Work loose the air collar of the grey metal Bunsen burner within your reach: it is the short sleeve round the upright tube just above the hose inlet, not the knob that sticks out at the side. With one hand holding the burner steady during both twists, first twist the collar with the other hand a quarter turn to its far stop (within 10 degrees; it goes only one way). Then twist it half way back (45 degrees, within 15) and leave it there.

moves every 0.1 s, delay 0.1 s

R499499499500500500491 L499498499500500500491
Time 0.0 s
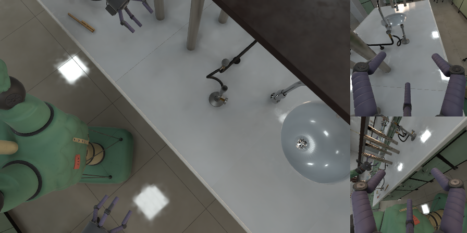C578 R455685216547541578567542438102e373590175 L471677380569546444452471417102e380598362

R504499505 L503500496503500501500
R512499514500501500481 L509503490507499502482
R523500526500502500500 L518508482512499504500
R532500536500503501473 L526513474517498506472
R538500544500504501500 L531517469521497506500
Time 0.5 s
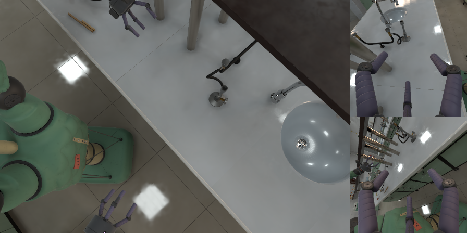C578 R461685222548541578566542437083e376591176 L476679376568553449453477414090e381596360

R541500547500504501490 L533521466523497506484
R541500548499505500500 L533523464524497504500
R541499548499505500489 L534526463524497503489
R541499548500504500500 L534528463524496502500
R541499548500504501500 L534530463523496500500
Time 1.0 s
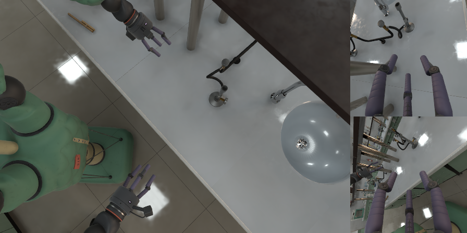C578 R479685243552542574561542433056e389594182 L491690361565572474458505409056e385594352

R541500548500504501500 L534531463523496498500
R541499548500505500500 L534531463523496496500
R541500548500505500500 L533530465523497494500
R541500548500504500500 L532528466522498491500e533532476
R541501548500504501500 L532527468521501488500e532536477
